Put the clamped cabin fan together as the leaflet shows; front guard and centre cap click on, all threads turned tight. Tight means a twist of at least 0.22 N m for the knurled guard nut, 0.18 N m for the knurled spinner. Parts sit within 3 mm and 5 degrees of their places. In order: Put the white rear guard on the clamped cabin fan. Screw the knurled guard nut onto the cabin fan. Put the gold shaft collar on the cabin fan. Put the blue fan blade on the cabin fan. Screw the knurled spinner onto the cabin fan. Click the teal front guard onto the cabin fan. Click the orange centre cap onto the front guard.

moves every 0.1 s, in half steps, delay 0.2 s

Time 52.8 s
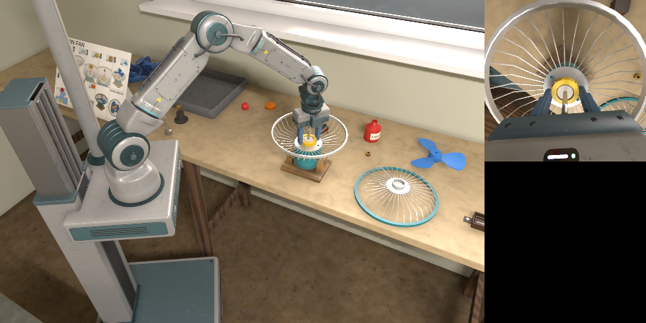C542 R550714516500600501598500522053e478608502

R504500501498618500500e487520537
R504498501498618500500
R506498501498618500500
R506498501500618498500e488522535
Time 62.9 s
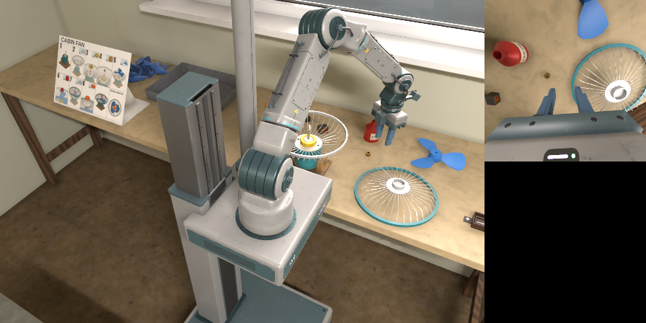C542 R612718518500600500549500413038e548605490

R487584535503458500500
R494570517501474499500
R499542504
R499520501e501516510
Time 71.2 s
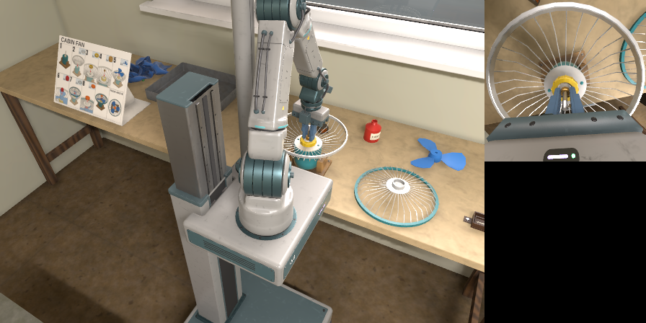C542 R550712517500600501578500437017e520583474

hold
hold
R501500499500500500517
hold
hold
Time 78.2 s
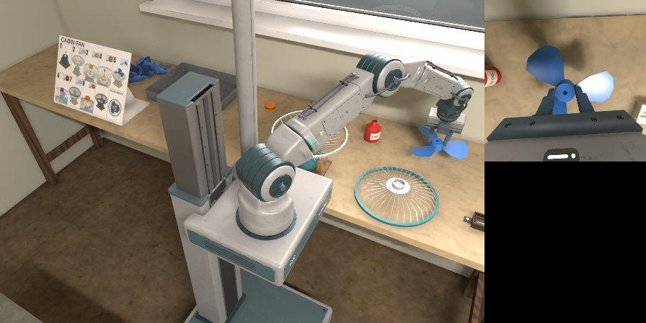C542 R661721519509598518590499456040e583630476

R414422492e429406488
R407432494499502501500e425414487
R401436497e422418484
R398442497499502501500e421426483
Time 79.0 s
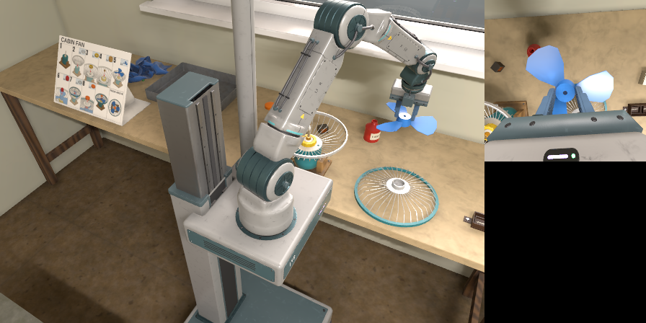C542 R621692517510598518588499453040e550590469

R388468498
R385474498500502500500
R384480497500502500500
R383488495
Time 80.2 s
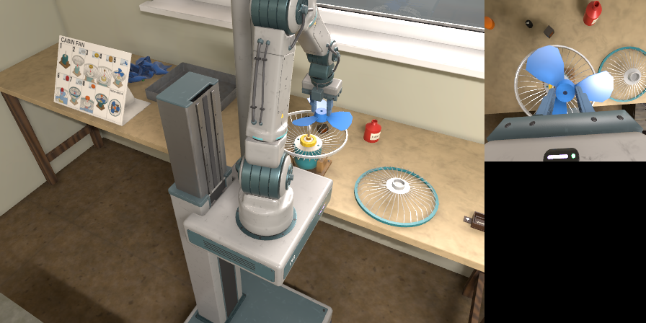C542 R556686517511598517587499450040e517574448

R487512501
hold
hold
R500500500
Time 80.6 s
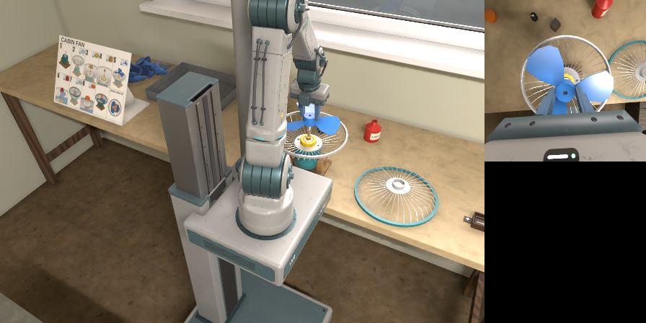C542 R550690517510598517587499450040e516574448

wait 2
R500502500
R501506501
R501508501
R501508501
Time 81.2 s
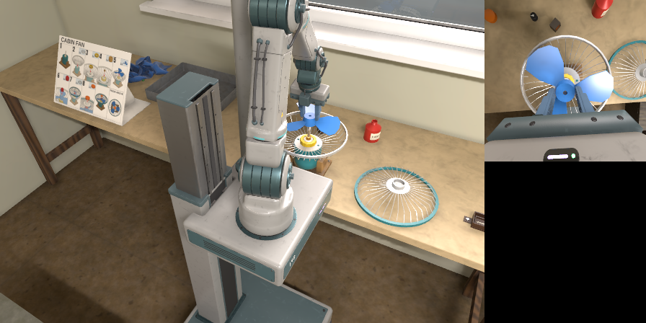C542 R550690517510598517587500450040e516574449

R500508500
R500510500
R500510500
R500510500
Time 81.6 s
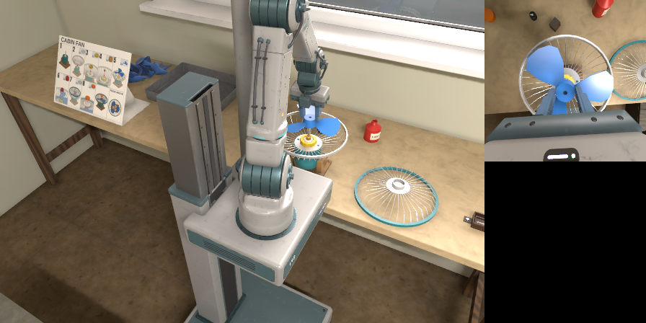C542 R550692517510598517587499450040e516574450

R499510499
R499512499e497502511
R500510500e496502510
Re497502506
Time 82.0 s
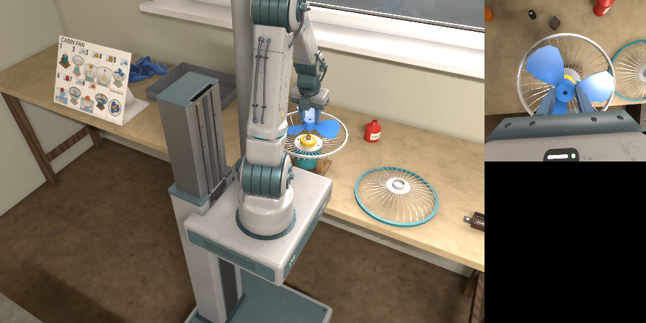C542 R550694517510598517587500450040e517574452

hold
hold
hold
R500518500
R501536499
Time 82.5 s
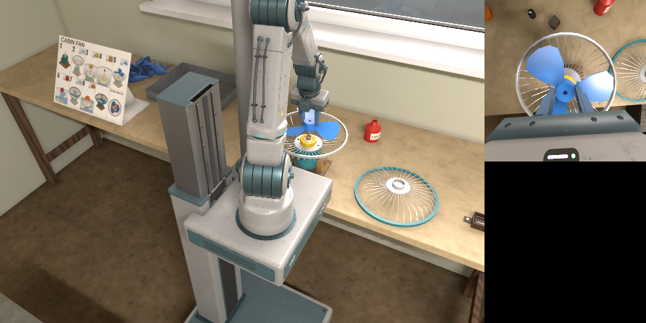C542 R550695517510598517587500450040e516575453

R500542500
R500534500
R499524499
R499516499
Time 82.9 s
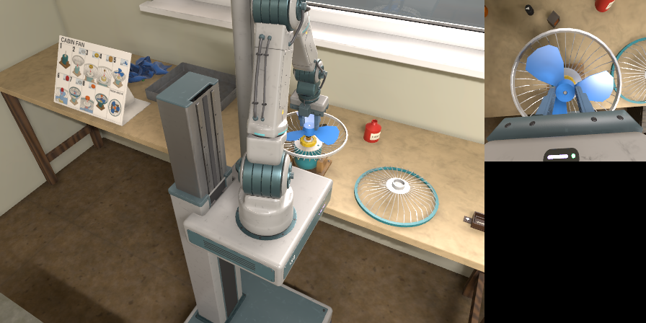C542 R550701518510598517587500450040e518576458

R500508500
hold
hold
R500500500
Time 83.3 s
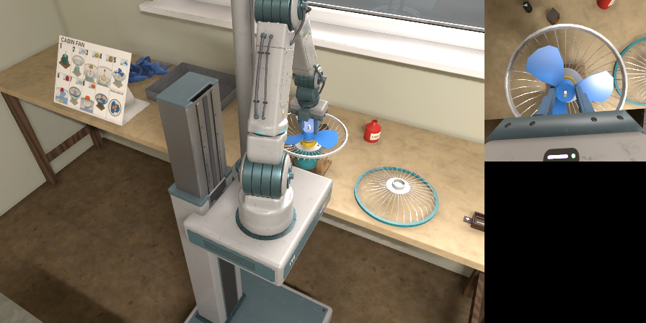C542 R550704517511598517587500450040e519577460

hold
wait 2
R500500500500500500515
hold
hold
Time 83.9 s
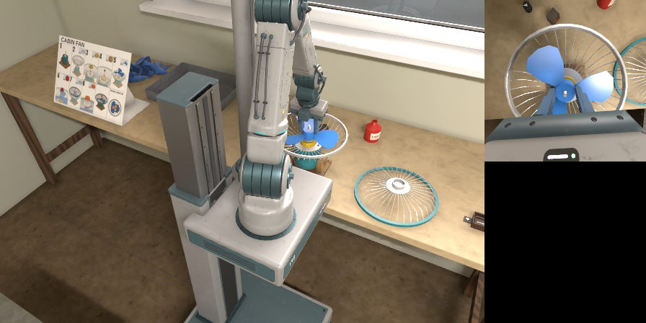C542 R550704517510598517587500450040e519577460

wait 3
R500484497
R499466496
R497450494
R497446494
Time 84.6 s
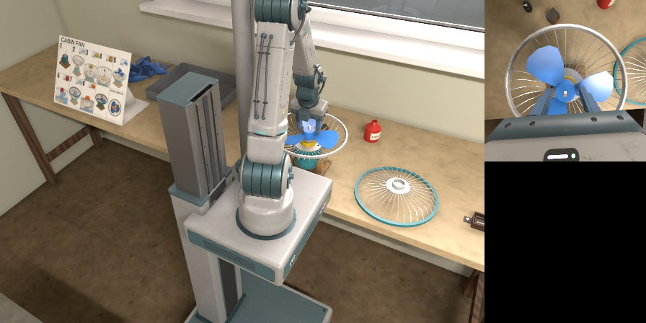C542 R550702517510598517587500450055e518576457

R499454496
R499468496
R499484499
hold
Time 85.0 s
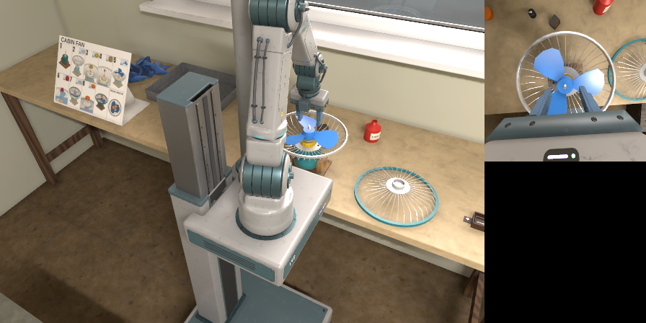C542 R549693516510598517587500450055e516574451

hold
hold
hold
B494500502
B483500505
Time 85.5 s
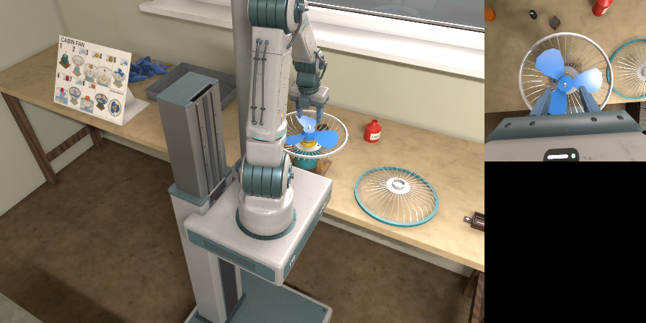C542 R549691516510598517587500450055e515574449

B469500510
B456499514
B446499518
B439499519
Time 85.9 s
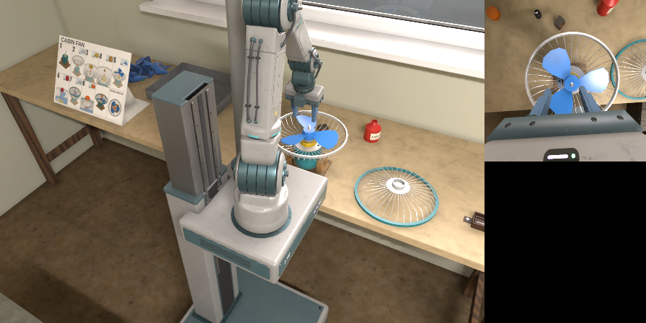C542 R544691520510598517587500451055e510574452

B434499519
B431499521
B431499521
B434499520
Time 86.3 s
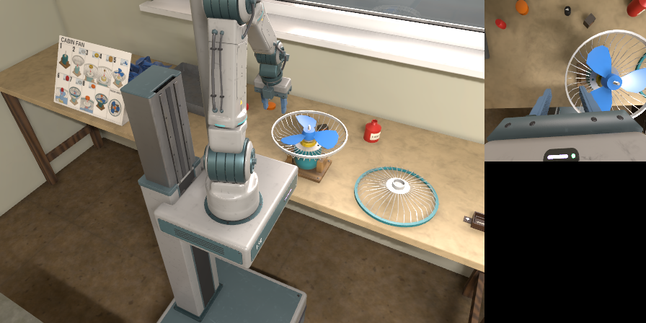C542 R519692534509598518590500456055e489574464

B439499519
B448499516
B458499513
B470500508
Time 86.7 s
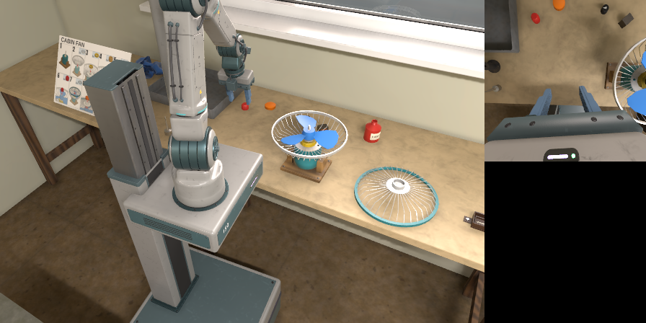C542 R486692549508598518592499461055e459574479

B483500503
hold
hold
hold
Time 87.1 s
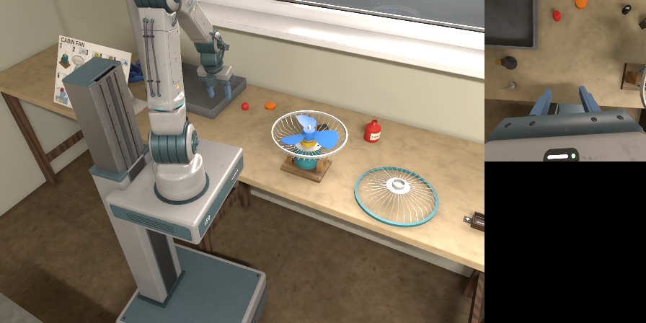C542 R475691554508598518593499463055e451574483

hold
hold
hold
R508512524500496500500
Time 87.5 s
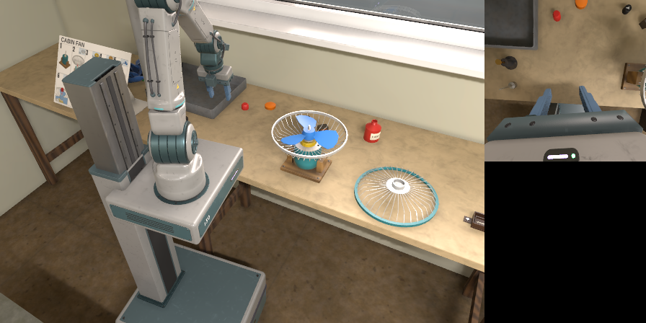C542 R475691554508598518593500463055e451574483

R515526551498492501500
R523542578494482502500
R526548590492474503500
R527550594492468503500
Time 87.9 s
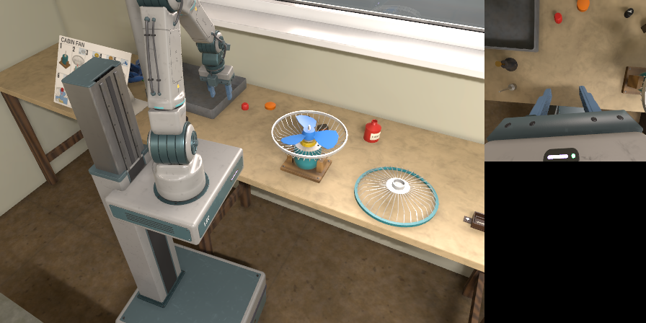C542 R477694559507598518594500466055e452575489

R527550594494464502500
R528548591493462500500
R527546587493462500500
R527546587491462502500e533570582
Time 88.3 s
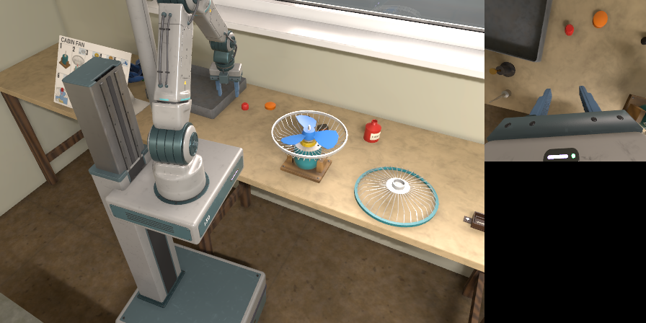C542 R482703577502599513599500486055e460585509

R527548587493464500500
R527554587492464499500
R526560585493464498500
R527568580493466498500
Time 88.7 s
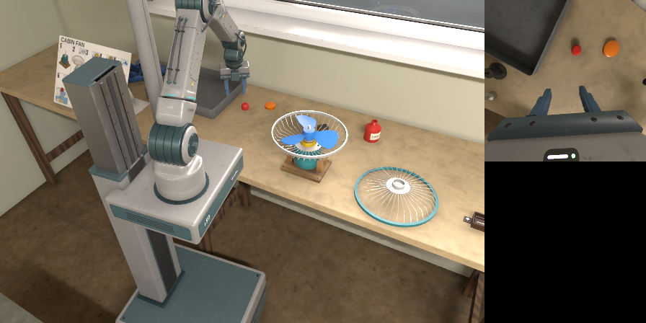C542 R488713595499600507599500512055e467599526

R522574571493470498500
R517574550496480498500
R510564527499488498500
R503540510
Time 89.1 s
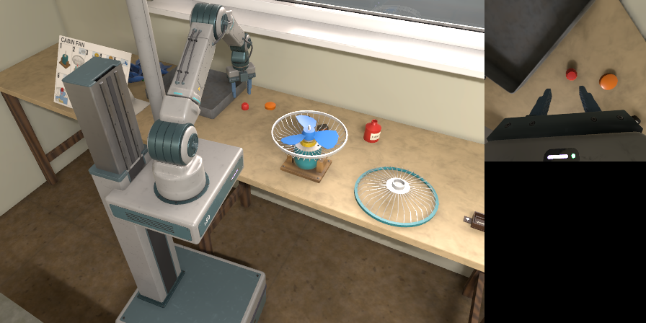C542 R494728613499600500593501537055e474624543

R500516503
R500504500
hold
hold
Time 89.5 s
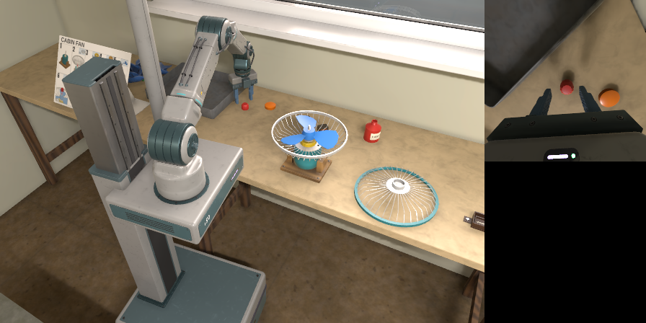C542 R495735615500600500592500540055e475629545

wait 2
R502504499
R503508498
R504510499
R504508499
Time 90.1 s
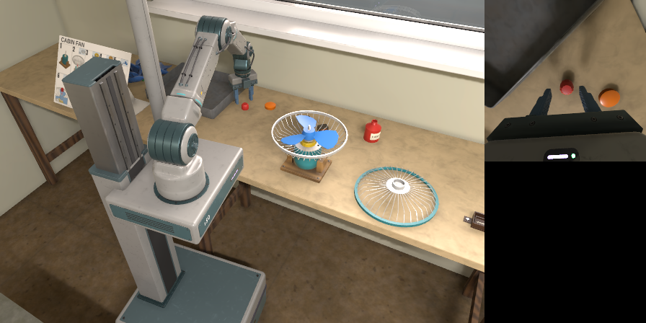C542 R495736615500600500592500540055e475629545

R502510499
R502510499
R502512499
R502510499
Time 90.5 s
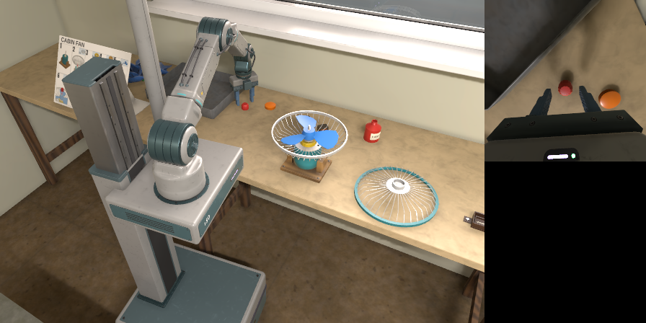C542 R496738615500600500592500540055e475630545

R500512497
R500510500
R500512500
R500510500
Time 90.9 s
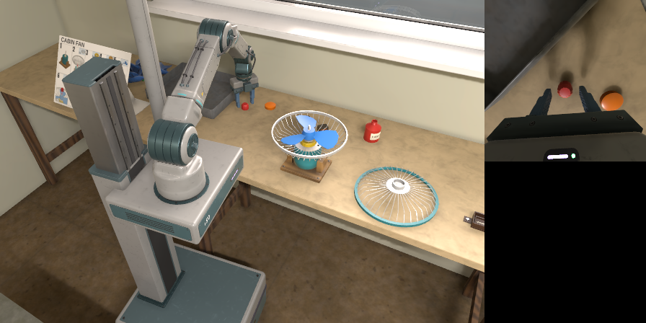C542 R496740615500600500592500540055e476631546

R499510498
R499510498
R500508500
R500506500
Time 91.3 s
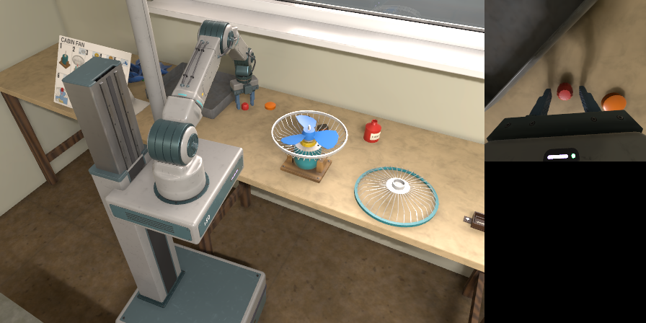C542 R496743615500600500592500540055e476633546

hold
hold
R500498500500500500460
R500498500500500500460
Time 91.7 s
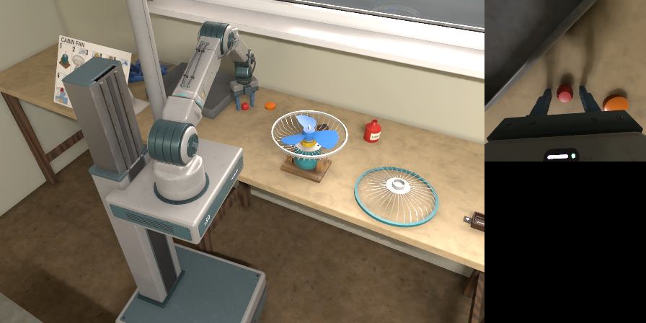C542 R496744615500600500592500540055e476634547

R500498500500500500463
hold
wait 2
R500470497
R502438493500496500500
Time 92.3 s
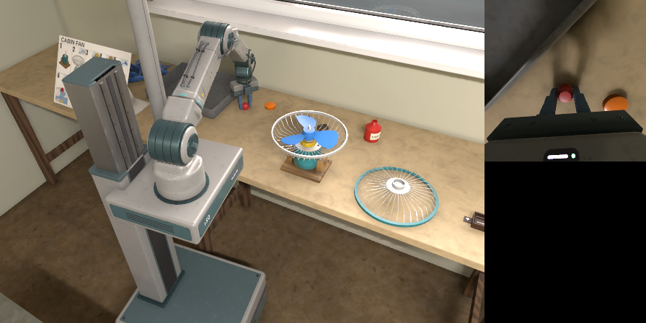C542 R496743615500600500592500540031e476634547

R511408482500490500500
R521400465500486500500e504422458
R532404446500482500500
R539416429500480500500
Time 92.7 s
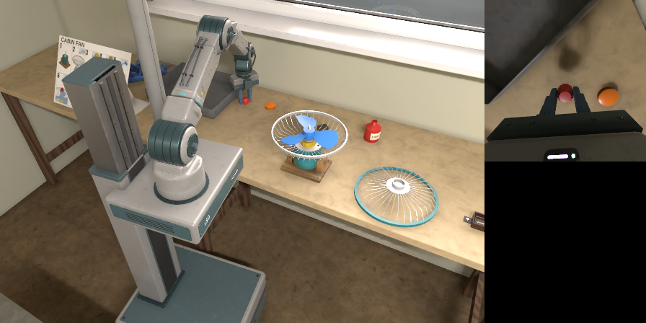C542 R497731612500600500590500544031e476622541

R550432416500476500500
R552446409498476501500
R556458404498474501500
R556466401500474500500
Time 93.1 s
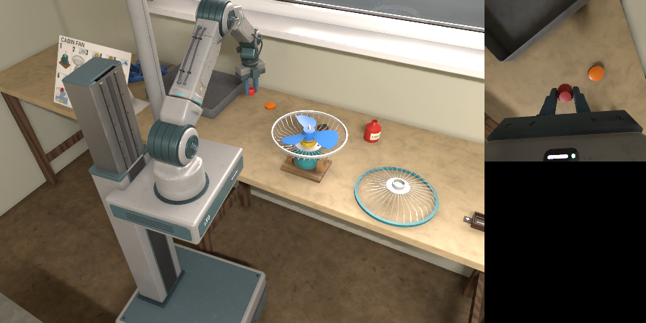C542 R504716600500600501584499555031e479609531

R558468400500474500500
R556468401500474500500
R556468401498472501500e516460434
R558470400498472501500
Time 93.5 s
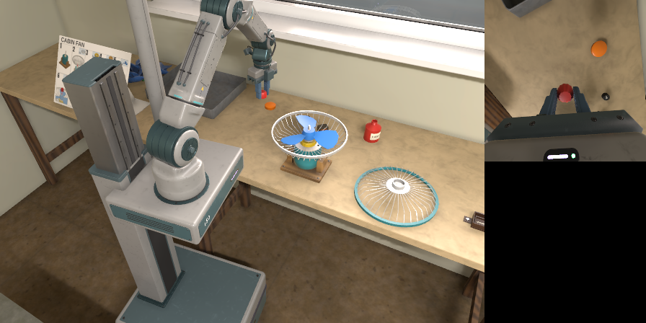C542 R517708577500600501571499571031e486596512

R558470400500472500500
R558470400500474500500
R558468400500474500500
R556468401500476500500
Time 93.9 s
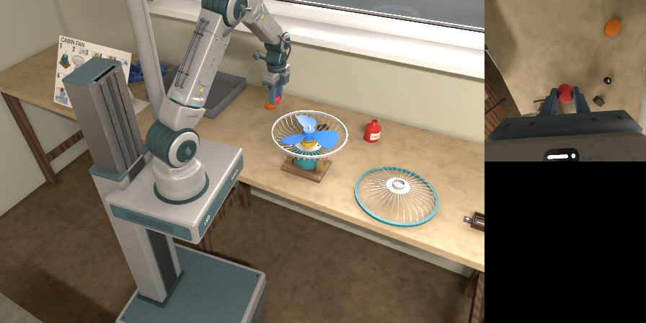C542 R526703560500600500558500582031e488590502

R558470400500476500500
R558472400500478500500
R558476400500480500500
R556482404500484500500e502490459
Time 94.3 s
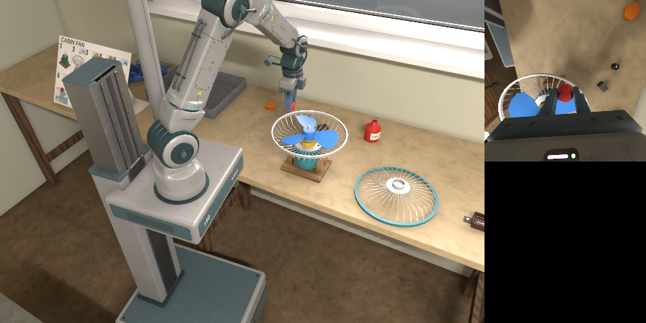C542 R538696540500600501542499591031e490585489

R545496420500488500500
R533508441499492498500
R518512467
R508508487
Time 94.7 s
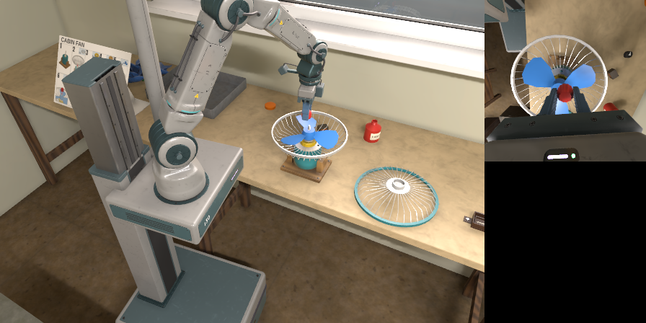C542 R549693519500600501531499595031e491583479

R500504500
hold
hold
hold
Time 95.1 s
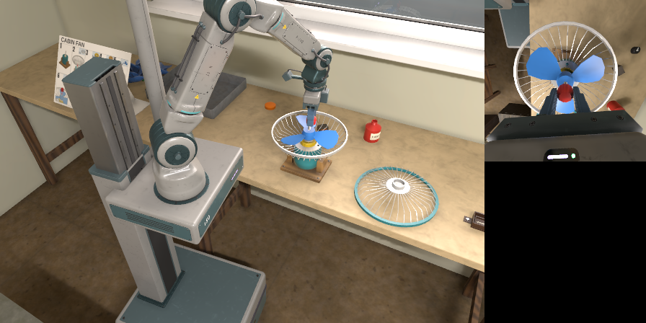C542 R551695516501600500530500595031e492583478

hold
R500502500
R498506501
R496508501
R496508501
R496508501
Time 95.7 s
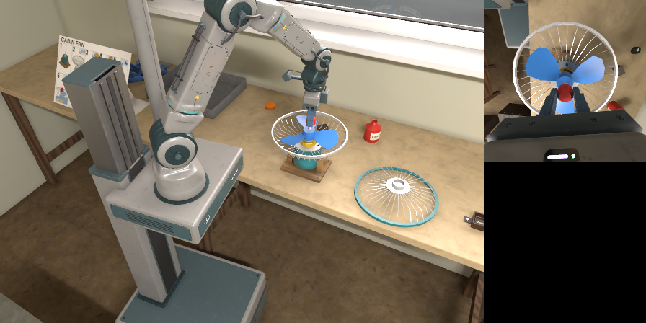C542 R550696517500600500530500595031e492584479

R498510501
R500510500
R500510500
R500510500
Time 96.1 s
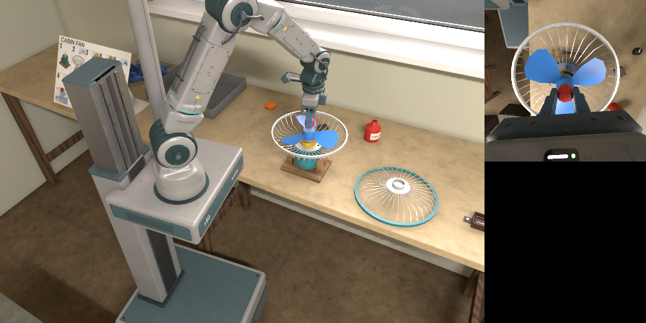C542 R550698517500600500530500595031e492584479

R500510500
R500510500
R500510500
R500512500
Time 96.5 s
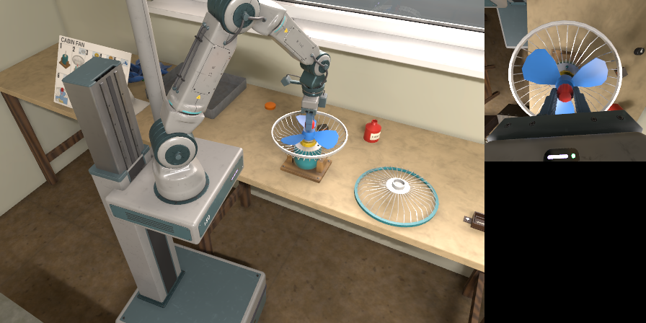C542 R550700517500600500530500595031e494585479

R502512499
R500500500
hold
hold
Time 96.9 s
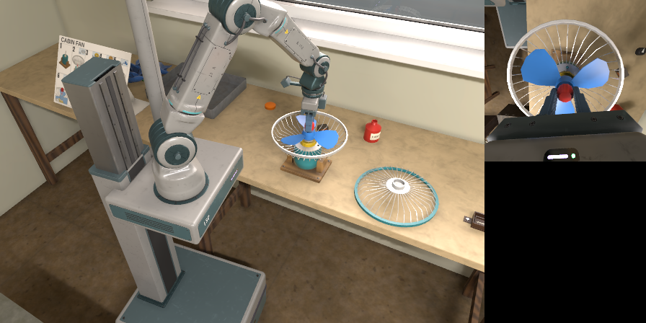C542 R550701517500600500530500595031e495585480

hold
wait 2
R502502499500516500500
R502502499500538500500
R502502499500572500500
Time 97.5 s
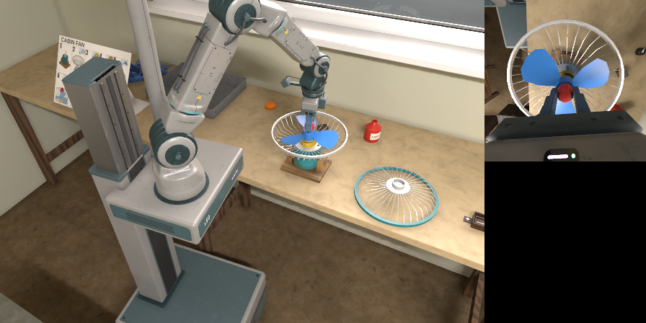C542 R550701517500600500530500595031e494585480

R502504499500598500500
R502504499500614500500
R502504499498620501500
R502502499498620501500
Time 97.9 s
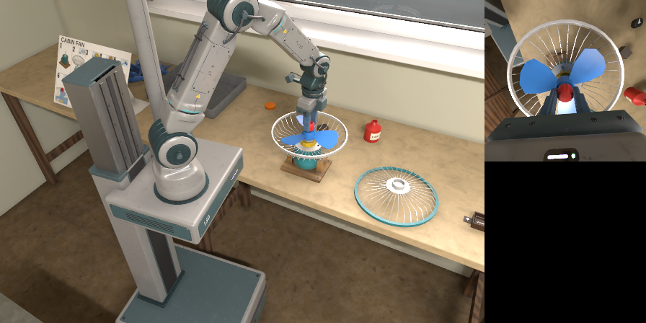C542 R550701517500600500574499567031e492585483

R502502499498620501500e485502533
R502502499498620501500
R502502499498620501500
R502502499498620501500
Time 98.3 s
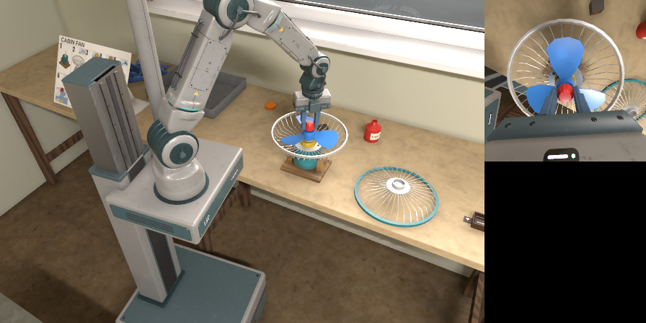C542 R550701517500600500600500501031e490585487

R503502500498620501500
R503502500498620501500
R503502500500620500500e485508533
R503502500500620500500
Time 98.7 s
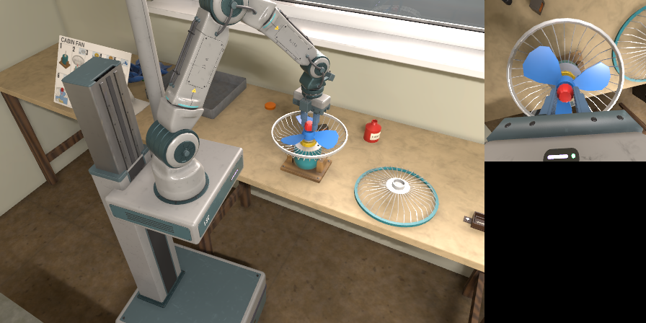C542 R549701517500600500568500427031e487585493

R502502499500620500500
R503502498500620500500
R503502498498618501500
R503502498497618500500e482514540
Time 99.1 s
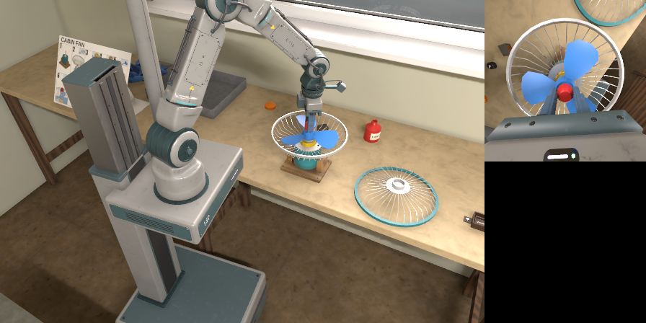C542 R549701517500600501493501400031e484587499

R503502498497620500500
R503502498497620500500
R503502498498620501500
R503502498498620501500e482520546
